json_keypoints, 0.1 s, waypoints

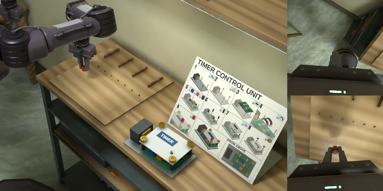R 504 -155 89, 1 0 -100, -5 -100 0, 20. L 554 250 135, 0 0 -100, 0 -100 0, 0. Base. Camera -771 -1091 1307, 67 34 -66, 45 -89 0
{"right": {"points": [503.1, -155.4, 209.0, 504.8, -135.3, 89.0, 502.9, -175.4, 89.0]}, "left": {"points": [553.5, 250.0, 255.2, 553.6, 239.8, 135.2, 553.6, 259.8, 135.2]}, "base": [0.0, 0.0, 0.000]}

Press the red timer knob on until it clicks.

{"right": {"points": [472.4, -227.0, 259.0, 473.4, -217.0, 139.0, 472.3, -237.2, 139.0]}, "left": {"points": [553.4, 249.2, 255.5, 553.5, 239.0, 135.5, 553.6, 259.1, 135.5]}, "base": [0.1, 0.5, 0.000]}
